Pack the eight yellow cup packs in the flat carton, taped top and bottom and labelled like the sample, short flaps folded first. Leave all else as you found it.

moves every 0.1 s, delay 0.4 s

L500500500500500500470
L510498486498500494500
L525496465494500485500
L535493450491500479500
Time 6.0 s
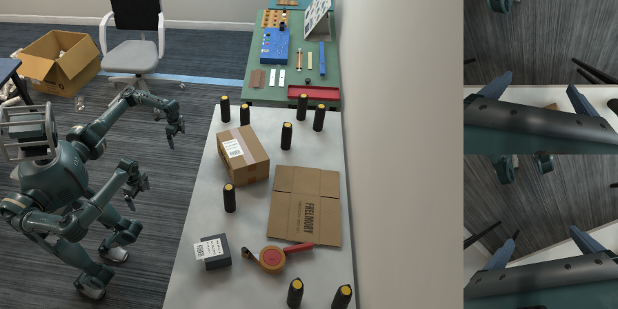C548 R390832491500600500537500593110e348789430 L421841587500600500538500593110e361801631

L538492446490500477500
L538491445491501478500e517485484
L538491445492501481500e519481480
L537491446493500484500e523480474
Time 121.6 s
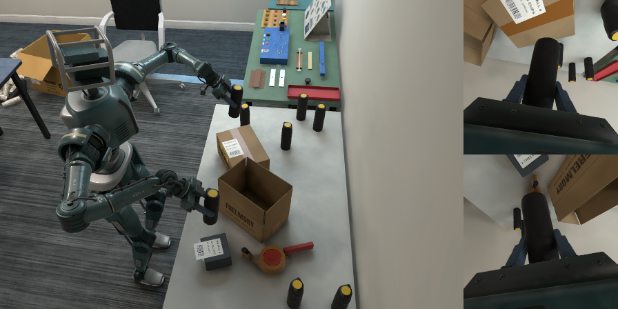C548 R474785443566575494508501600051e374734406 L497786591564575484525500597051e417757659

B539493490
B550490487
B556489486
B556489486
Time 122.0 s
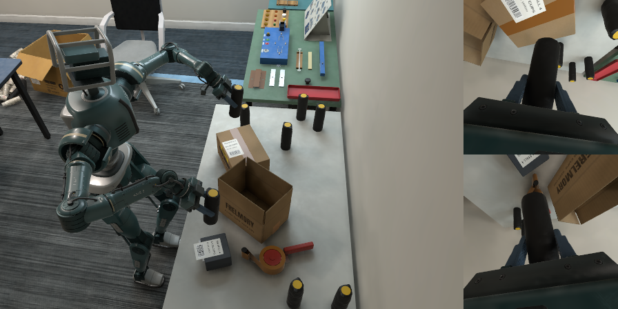C548 R475785443566575494508501600051e375734406 L499786590564575483525500597051e418757658

B550490487
B539492490
L498499500 B524495494
R498498501
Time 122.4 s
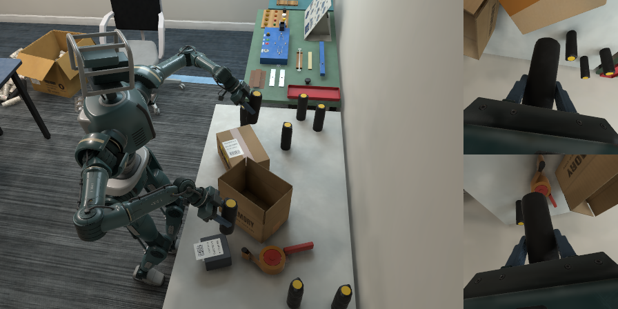C548 R492786431566575492512501599051e389734399 L521786577563575481529500596051e440757650

hold
hold
hold
hold
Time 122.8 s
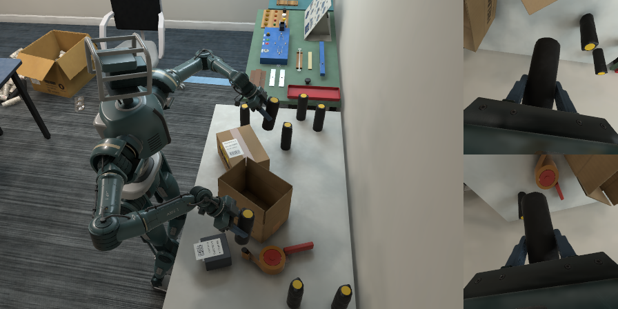C548 R503786422565575490514501599051e401734392 L536786567562575480531500595051e459757641

hold
hold
hold
Le499495502
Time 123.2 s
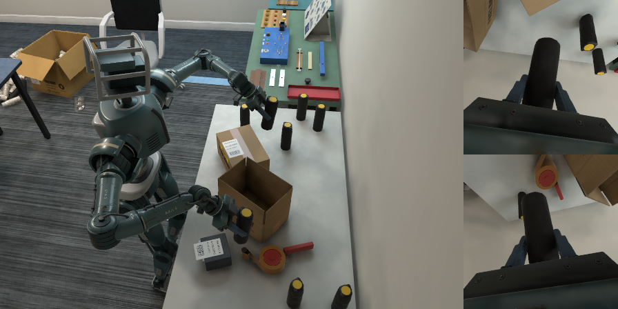C548 R502786422566575490514501599051e401734392 L535786568563575480531500595051e459757641

Le500489501
Le500484501
Le500484501
Le500485501
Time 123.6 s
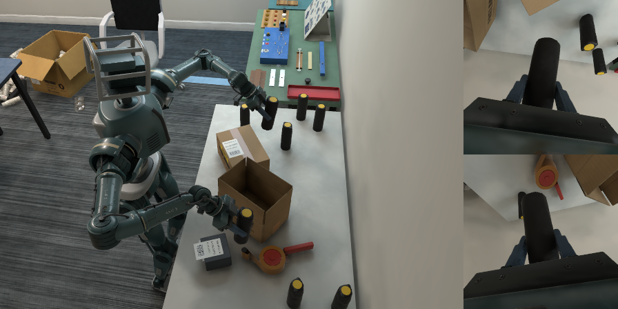C548 R502786422566575490514501599051e401734392 L535786568563575480531500595051e459757641

Re500502500 Le499485501
Re500501500 Le499485501
Le499486500
L500500499e500486499
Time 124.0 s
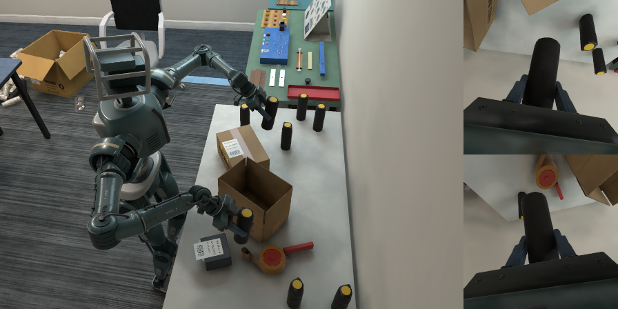C548 R502786422566575490514501599051e401734392 L535786568563575480531500595051e459752641

Le499484500
Le500484498
Le499485499
hold
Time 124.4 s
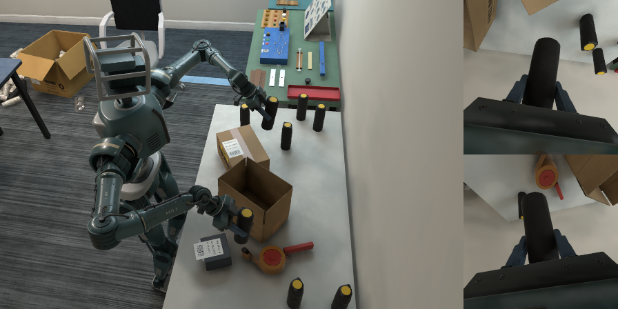C548 R502786422566575490514501599051e401734392 L535786568563575480531500595051e459746642

hold
L499500500
hold
hold
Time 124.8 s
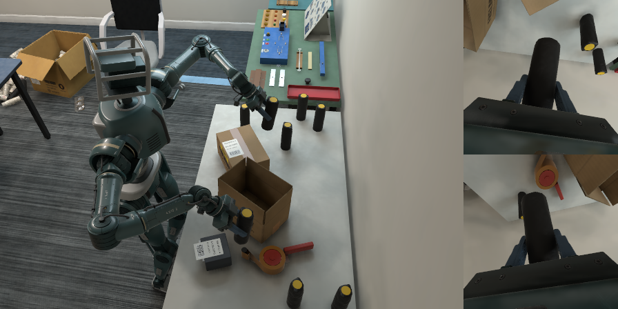C548 R502786422566575490514501599051e401735392 L535786568563575480531500595051e459739641

L510503474493490507500
L519507448486480513500e547483454
L520508430483476515500
L513507429483477514500
L504506428484478514500
L498507428484478514500
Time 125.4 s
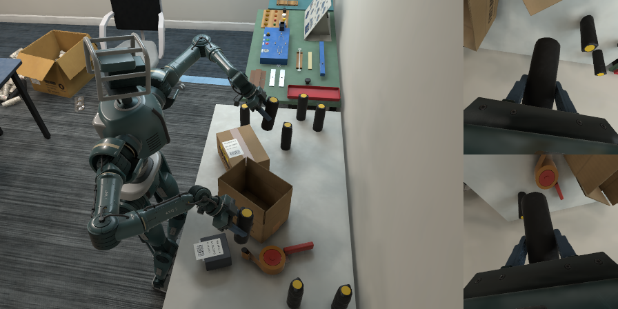C548 R502785423566575490514501599051e401735392 L536786565561576480526504596051e462738638

L492509428485479514500
L486511429486480514500e518505442
L480510431488481514500e513506442
L476510433489482514500e508507444
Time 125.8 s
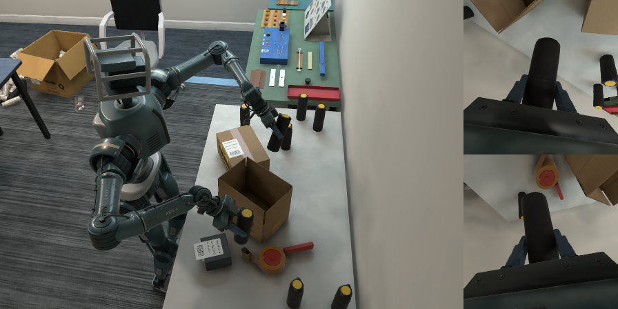C548 R502786422566575490514501599051e401734392 L542790536551584481490528595051e481734614

L472510437489483514500
L473509445491485512500
L482505467495490508500
L493502488
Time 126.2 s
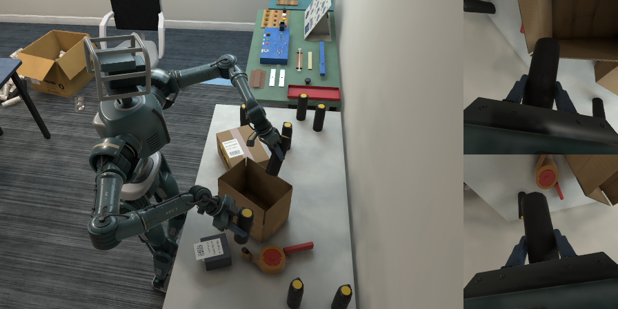C548 R502786422566575490514501599051e401734392 L537794507540589478456540581051e490736589

hold
L501500501499501499500
hold
hold
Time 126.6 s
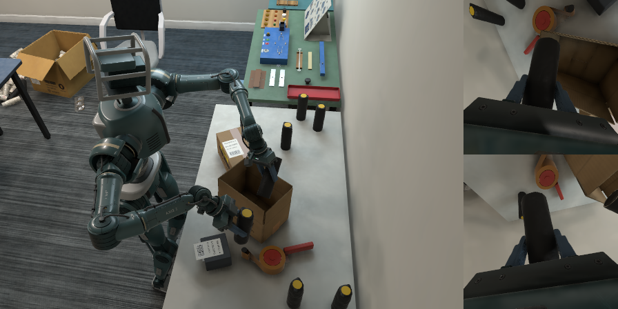C548 R502786422566575490514501599051e401734392 L527797485530592475434539565051e490739571

hold
hold
L500499501
L499499501
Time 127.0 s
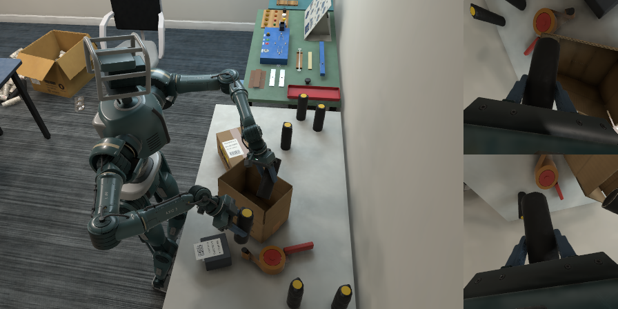C548 R502786422566575490514501599051e401734392 L527797485530592474434540564051e490740571

hold
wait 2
L499521499499500501500
L497542498499501502500
L496554498499501502500
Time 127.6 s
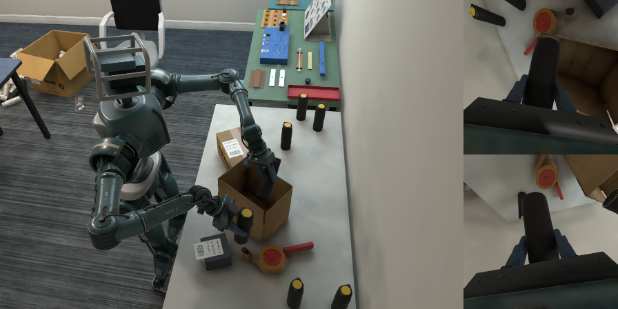C548 R502786422566575490514501599051e401734392 L527797485530592474434540564051e490740572

L496551497498501502500
L496551497497501502500
L498551496496502503500
L500550496494504506500
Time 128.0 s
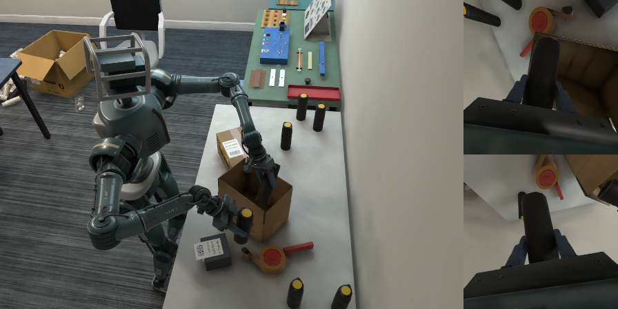C548 R502786422566575490514501599051e401734392 L526808485528592473434539564051e491744571

L502549496492505508500
L503546497491505508500
L503543496493504506500
L503539496
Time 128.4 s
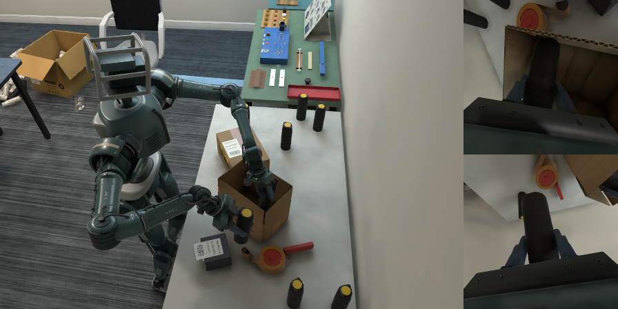C548 R502786422566575490514501599051e401734392 L525830483524592468434540564051e490757570

L503537496499501501500
L503535497
L503534498500499499500
L502529498502498497500
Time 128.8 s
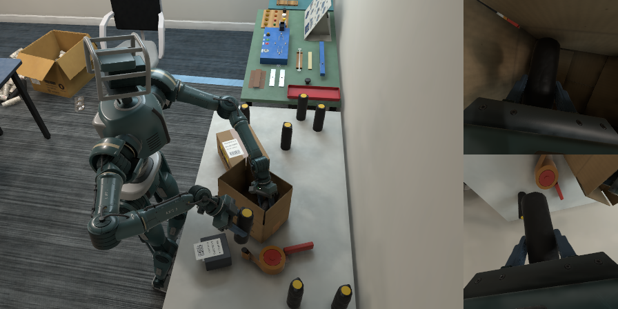C548 R502786422566575490514501599051e401734392 L526848481512590457434539564051e487772568

L501524499504498496510
L500514500
L500506501
hold
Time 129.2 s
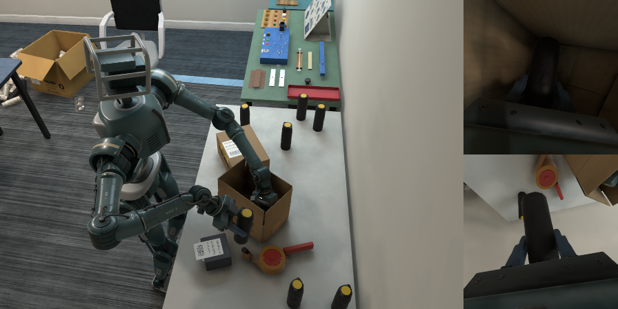C548 R502786422566575490514501599051e401734392 L527863480512589457434540564051e481781560

L500497501
L498483506
L496468513
L495457514
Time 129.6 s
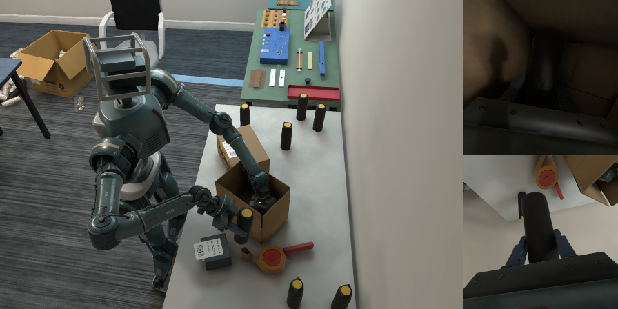C548 R502786422566575490514501599051e401734392 L527868480516590460434540564061e479784555

L495453510
L496449505501500500500
L497448502501499499509e512465513
L498447500502498498500
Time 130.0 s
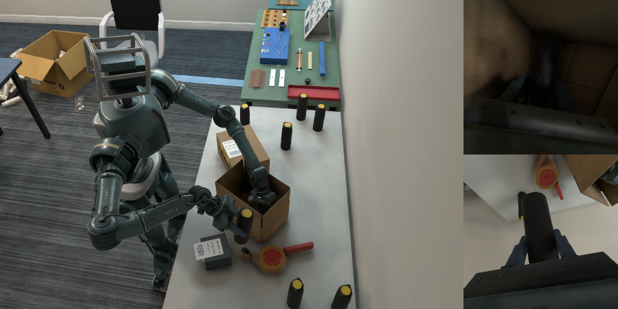C548 R502786422566575490514501599051e401734392 L526859483516590460434540564061e483780563

L498448500504498497500
L498448499505497496500
L498448498506497495500
L498448497506496494500
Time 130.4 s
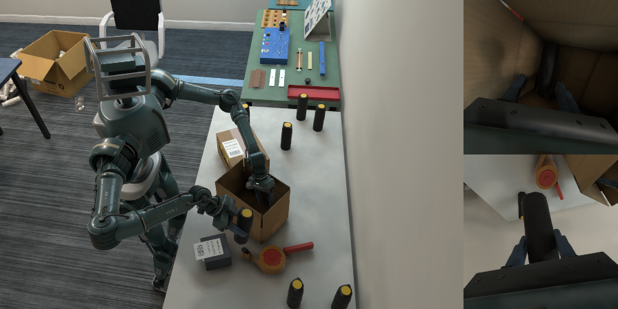C548 R502786422566575490514501599051e401734392 L525838485518590461434540564061e489766573

L498451497506496494500
L499469499
L500488500
L500500500501500500500
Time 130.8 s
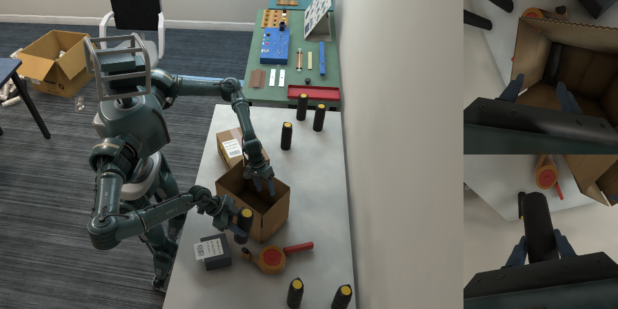C548 R502786422566575490514501599051e401734392 L524817485525592469434540564070e491752573

hold
hold
hold
hold
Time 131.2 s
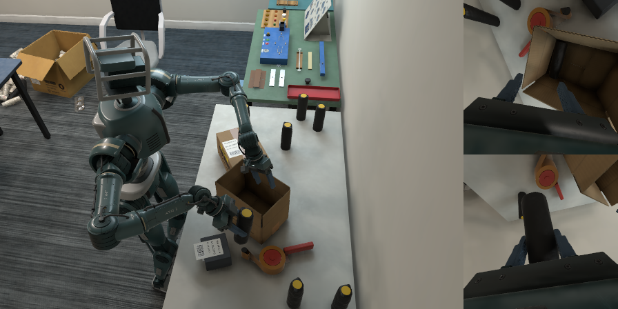C548 R502786422566575490514501599051e401734392 L524806485530592474434540564070e491743572

R519503516488492509500 L504495524503507495515
R536505533478483519500 L507489547506514490500
R541506555476478523500e587464547 L510486561508517488500
R533509566481477522500e577474554 L509488561509518488500
R521511571486477520500e565485556 L507486557510519488500
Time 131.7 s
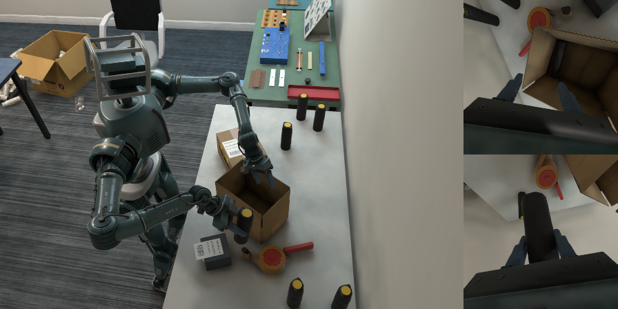C548 R502786422566575490514501599051e401734392 L524806485530592475434540564070e491743571

R512512574490477518500e554495555 L507486557510519487500
R503513576493478518500e545502553 L508486558512519486500e481488551
R496514577495479518500e539506552 L508486559513520486500e477489549
R490513573498480517500e532509549 L508486557513519486500e474493548
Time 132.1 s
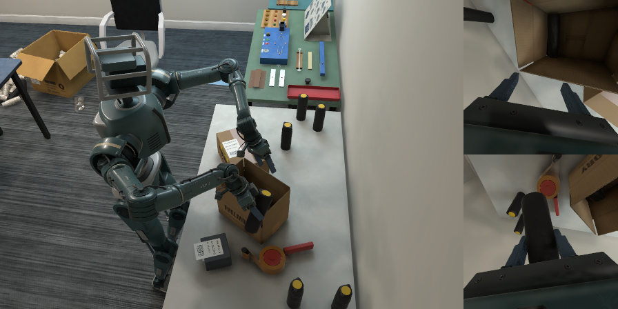C548 R515788438549585482487527595051e432722408 L527802503537590476453541578085e489738591

R487511565499482515500e524510544 L508487558514518487500
R491506540500488509500 L508486558514517488500
R497502515 L508485557513516488500
R500500500 L507486557513515488500
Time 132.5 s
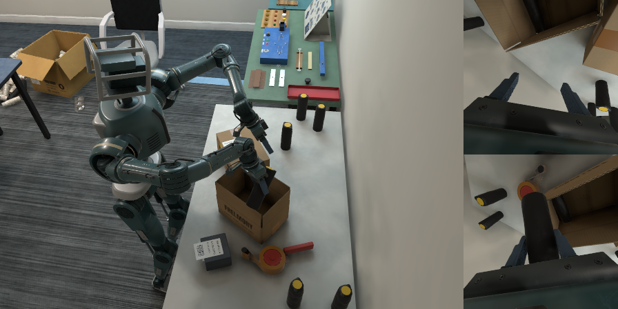C548 R519794473527595483446530579051e452722431 L530795530549584477489532594085e482733613

L507487553513514489500
R500500500500500500500 L505492535508509493500
L502497513503503498500
hold
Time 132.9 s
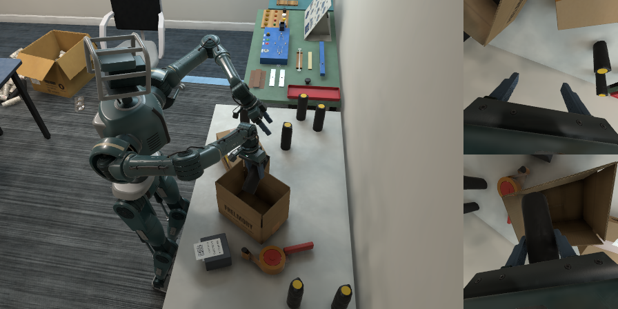C548 R515797491516598486429522567051e458725443 L533790554558579479517513598085e468734632

hold
hold
hold
hold
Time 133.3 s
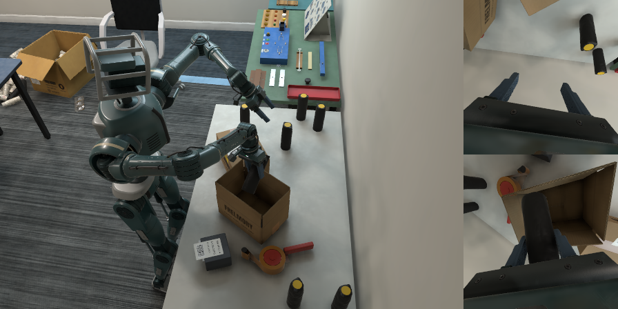C548 R515797491516598486429522567051e458725443 L535786569563575479531500595085e457737642

hold
hold
R500499501
hold
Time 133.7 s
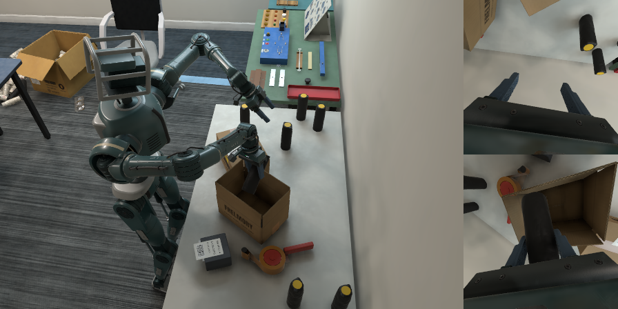C548 R515797491516598486429522568051e458725443 L535786569563575480531500595085e458737641

hold
R500521500499501501500
R499543499498501502500
R498555499498501502500e510528508
R500553499498501502500e508525510
R499552500498501502500e508528512 L500500500
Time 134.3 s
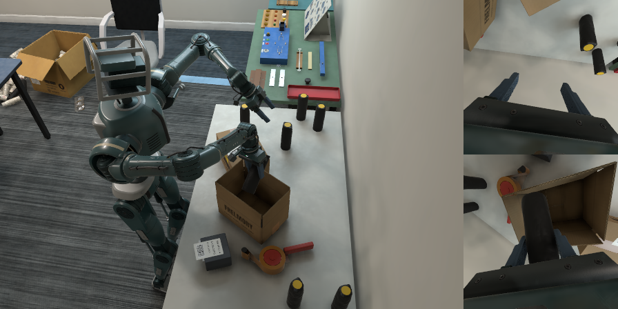C548 R515797491516598486429522568051e458725443 L535786569563575480531500595085e458737641

R499552500497501503500e508532515
R499551500495502505500e507534521
R500550500493502506500e506536528 Le500496499
R500546500494502506500e503536527
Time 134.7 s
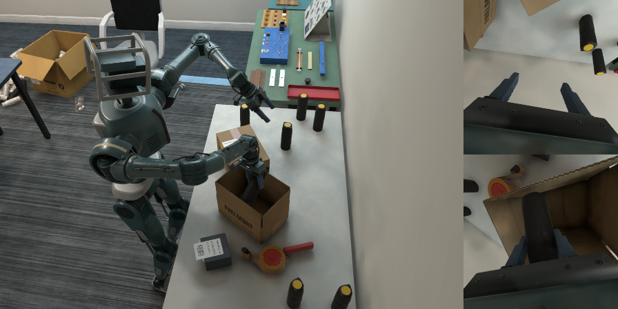C548 R515816491513598483430522568051e462735447 L535786568563575480531500595085e458737641

R500543500496501504500e500533523
R500540500e499533518
R500538501e496534512
R501536500e494534510
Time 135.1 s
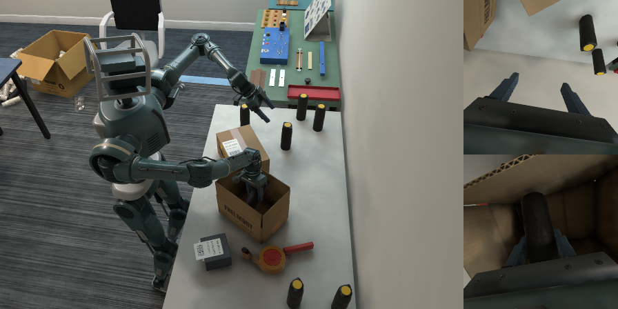C548 R514838490506597476430522568051e465749455 L535786568563575480531500595085e458737641

R501535500e493533513
R501531501e491530513
R500524500
R503514497500500500500
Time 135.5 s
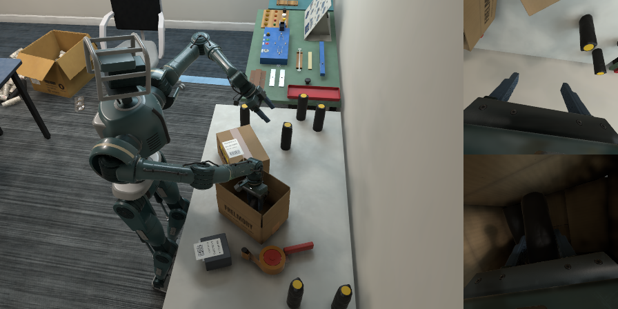C548 R514854491502596472430521568051e464763463 L535786568563575480531500595085e458736641

R507504493
R509499492
R508498492500500500510
R505498495
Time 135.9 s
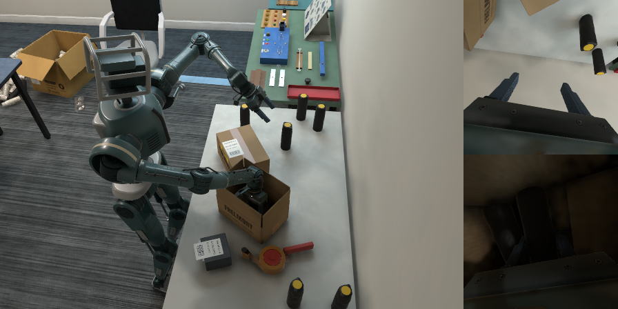C548 R514867491502596473430521568051e461776468 L535786569563575480531500595085e458736641

hold
hold
R500497500
R500483504
